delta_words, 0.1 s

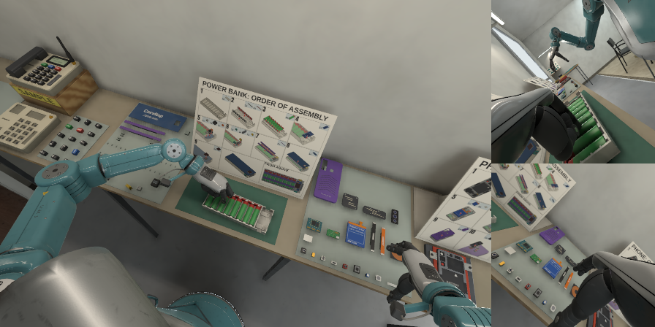R 381 612 75, 0 100 0, 33 0 94, 96, tips 15 -12 123, 21 106 124, 4 106 125. L -37 727 300, 28 94 -21, -87 34 35, 0, tips 21 -44 80, 17 -49 125, 6 -43 75. Base. Camera 1620, 4 86 52, 100 -5 0

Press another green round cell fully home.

R down 1 away 1 tipaway 0t500500500 L left 2 down 15 tipleft 1t500500500i499498501m500500500 B500500500
